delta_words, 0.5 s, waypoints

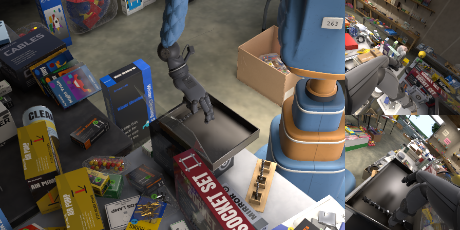R 20 1045 1057, 0 100 0, 65 0 -76, 96, tips 17 -12 122, 29 105 124, 6 105 124, -13 40 66. L 571 790 791, -85 50 13, 6 -16 99, 96, tips 17 13 122, 29 -106 124, 6 -107 125, -18 -107 121. Camera 1311, -4 71 70, 100 6 0

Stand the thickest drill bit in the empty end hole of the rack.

R right 2 down 25 away 1 ccw 1t500500500i500499501m500500500r500501500 L right 1 tipaway 0
